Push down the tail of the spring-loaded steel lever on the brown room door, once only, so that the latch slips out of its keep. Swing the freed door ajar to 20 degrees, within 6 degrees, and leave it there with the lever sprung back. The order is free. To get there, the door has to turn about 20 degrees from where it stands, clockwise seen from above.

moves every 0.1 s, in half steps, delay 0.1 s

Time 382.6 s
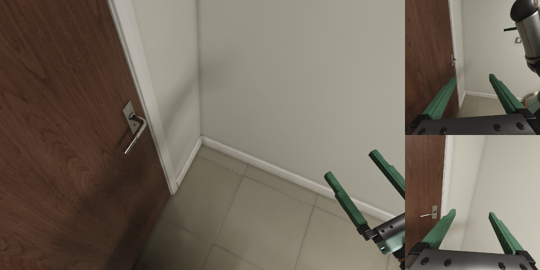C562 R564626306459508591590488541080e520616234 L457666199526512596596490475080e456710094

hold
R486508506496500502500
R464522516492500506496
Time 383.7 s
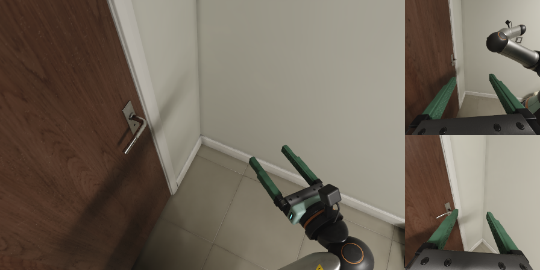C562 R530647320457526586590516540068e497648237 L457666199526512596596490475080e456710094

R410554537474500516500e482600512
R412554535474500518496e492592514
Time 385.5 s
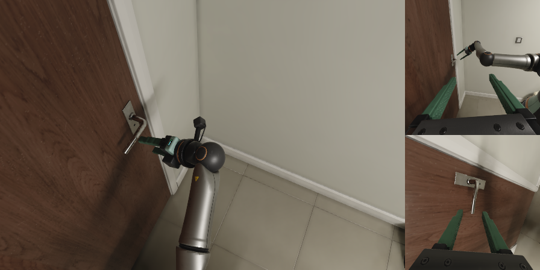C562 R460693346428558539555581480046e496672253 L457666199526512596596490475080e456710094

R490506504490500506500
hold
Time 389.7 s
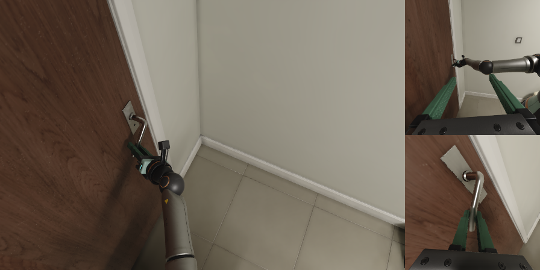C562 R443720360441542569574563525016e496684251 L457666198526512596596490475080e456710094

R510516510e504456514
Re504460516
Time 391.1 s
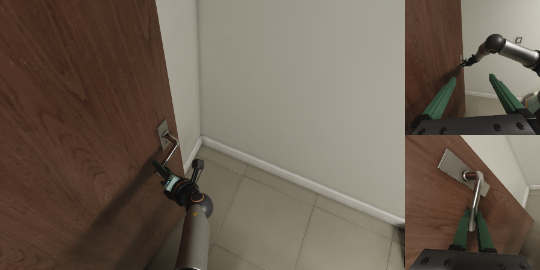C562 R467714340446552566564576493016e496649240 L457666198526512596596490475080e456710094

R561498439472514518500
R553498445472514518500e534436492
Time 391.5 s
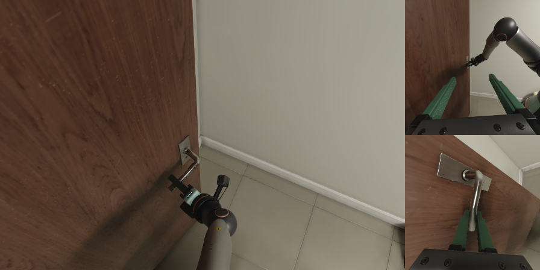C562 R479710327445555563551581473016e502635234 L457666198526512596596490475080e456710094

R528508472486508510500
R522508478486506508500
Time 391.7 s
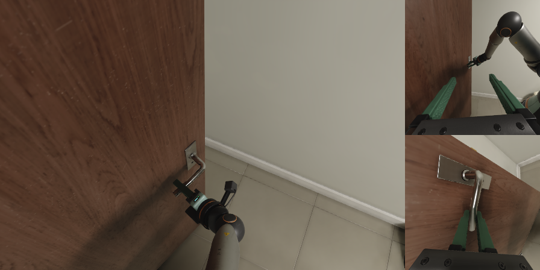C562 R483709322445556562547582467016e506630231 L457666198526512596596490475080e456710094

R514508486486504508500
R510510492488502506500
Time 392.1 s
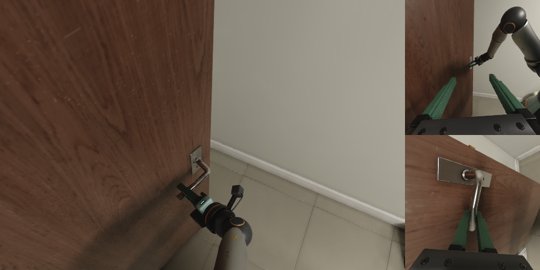C562 R484708320443556560543582463016e508628231 L457666198526512596596490475080e456710094

hold
R504508498494502502526
R504500498494502502531
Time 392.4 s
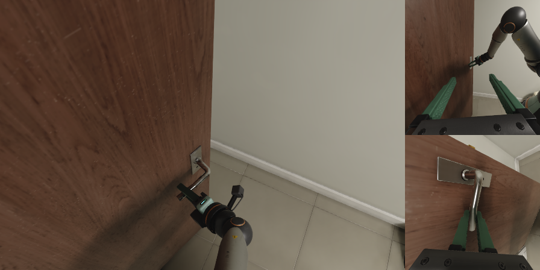C562 R484708320443556560543582463017e508627231 L457666198526512596596490475080e456710094

R508490496
R520482492498500500533
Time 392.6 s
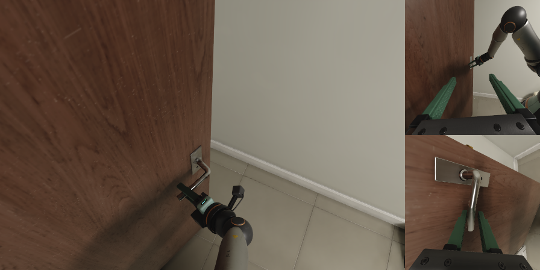C562 R485708320443557559542582461030e509627231 L457666199526512596596490475080e456710094

R546474491500500500500e528470500
R568464493500500500532e540458504
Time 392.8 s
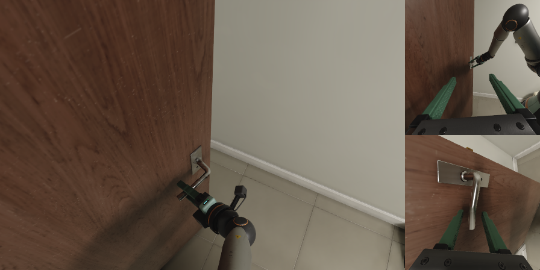C562 R488705319443558559542582461053e512623231 L457666199526512596596490475080e456710094

R582458493e550454505
R586456493e556454505
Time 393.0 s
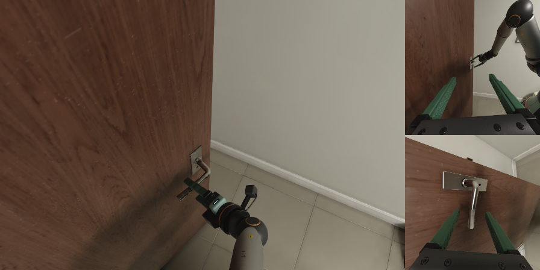C562 R494702319443557559542582461066e514621231 L457666199526512596596490475080e456710094

R572464495e550464503
R554474497e538474502
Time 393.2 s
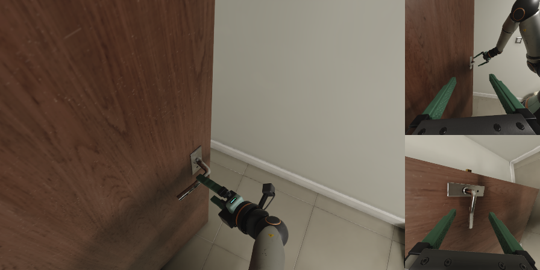C562 R503697318443557559542582461080e521616232 L457666199526512596596490475080e456710094

R528486500
R508496500
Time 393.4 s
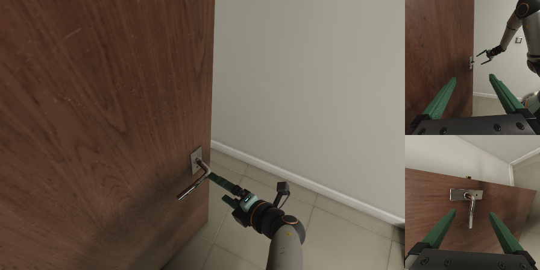C562 R510694318443557559542582461080e525612232 L457666199526512596596490475080e456710094

hold
hold
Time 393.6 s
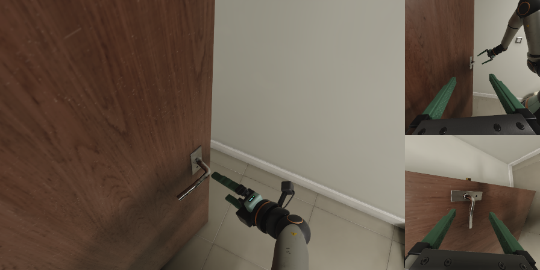C562 R511693318443558559542582461080e526612232 L457666199526512596596490475080e456710094

hold
hold
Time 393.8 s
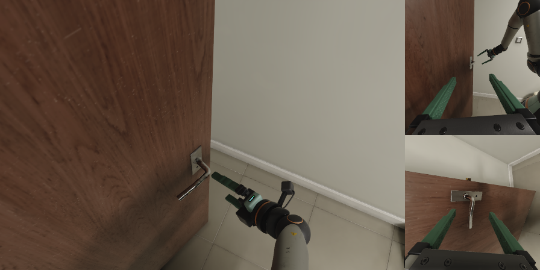C562 R511693318443558559542582461080e526612232 L457666199526512596596490475080e456710094

hold
hold
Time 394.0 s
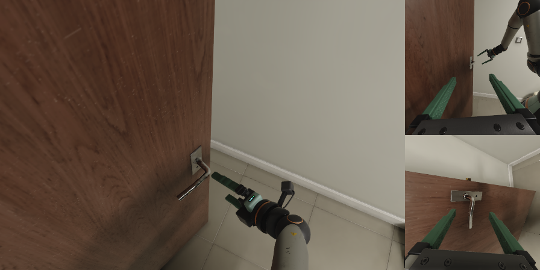C562 R511693318443558559542582461080e526612232 L457666199526512596596490475080e456710094

hold
hold
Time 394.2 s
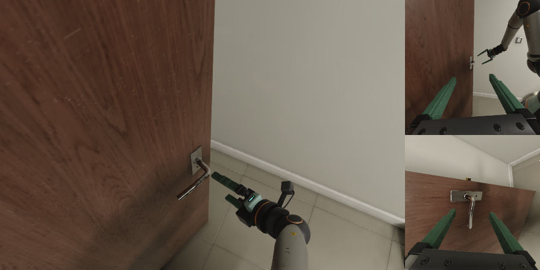C562 R511693318443558559542582461080e526612232 L457666199526512596596490475080e456710094

hold
hold
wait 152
done
